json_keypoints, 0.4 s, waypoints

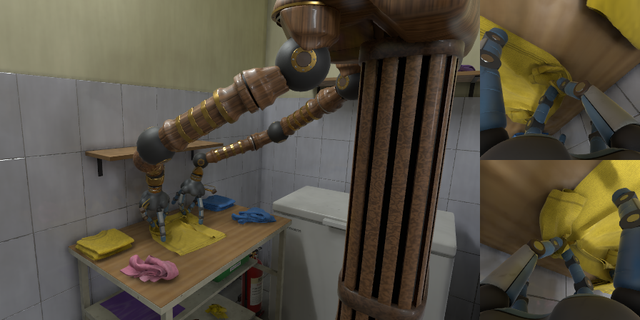R 831 -98 66, 22 14 -96, 7 98 16, 1, tips 0 -7 180, 115 0 177, -1 14 180, -115 0 177. L 831 105 66, 23 -14 -96, 34 94 -5, 1, tips 0 5 180, 115 0 177, 1 -15 180, -123 0 175. Base. Camera -196 890 592, 57 -81 -17, -82 -58 3
{"right": {"points": [804.0, -114.9, 181.5, 829.8, -108.2, 64.0, 831.3, -87.4, 67.4], "thumb": [0.0, -6.9, 179.9], "index": [115.3, 0.2, 177.0], "middle": [-1.5, 13.7, 179.8], "ring": [-115.3, -0.1, 177.2]}, "left": {"points": [803.8, 121.7, 181.7, 835.0, 115.1, 65.6, 827.7, 95.5, 66.6], "thumb": [0.0, 5.3, 179.6], "index": [115.5, -0.1, 177.1], "middle": [1.3, -15.3, 179.7], "ring": [-122.8, 0.0, 174.9]}, "base": [0.0, 0.0, 0.000]}

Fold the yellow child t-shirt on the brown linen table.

{"right": {"points": [803.7, -115.7, 181.1, 829.0, -126.9, 60.8, 833.1, -70.4, 70.1], "thumb": [0.0, -33.2, 179.7], "index": [135.3, 0.2, 166.0], "middle": [-0.4, 34.8, 178.6], "ring": [-138.4, -0.1, 163.8]}, "left": {"points": [803.9, 121.8, 181.6, 841.4, 133.0, 64.5, 821.3, 78.3, 67.4], "thumb": [0.0, 33.7, 179.5], "index": [143.5, -0.1, 159.7], "middle": [0.3, -35.2, 178.5], "ring": [-146.6, 0.0, 157.0]}, "base": [0.1, -0.2, 0.000]}
